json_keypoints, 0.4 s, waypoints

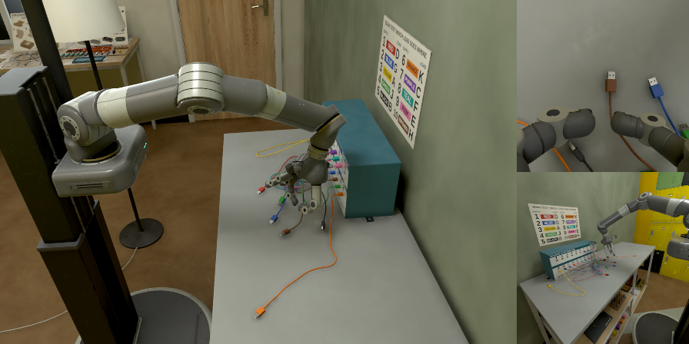R 625 -41 106, -32 -14 -94, -51 86 4, 13, tips 0 -19 158, 30 122 159, 0 17 160, -30 125 157. Base. Camera 510 -1015 893, 0 83 -55, 100 -4 -5
{"arm": {"points": [663.2, -23.9, 218.8, 633.2, -55.4, 105.7, 616.4, -26.8, 107.1], "thumb": [0.0, -19.2, 158.0], "index": [30.3, 122.4, 159.1], "middle": [0.0, 17.3, 160.0], "ring": [-30.3, 124.8, 157.0]}, "base": [0.0, 0.0, 0.000]}

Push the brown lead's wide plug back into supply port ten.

{"arm": {"points": [666.7, -6.8, 217.2, 635.0, -38.0, 104.6, 619.0, -9.2, 106.0], "thumb": [0.0, -18.9, 158.1], "index": [30.3, 125.4, 156.1], "middle": [0.0, 17.4, 160.3], "ring": [-30.3, 124.7, 157.0]}, "base": [-0.1, 0.0, 0.000]}
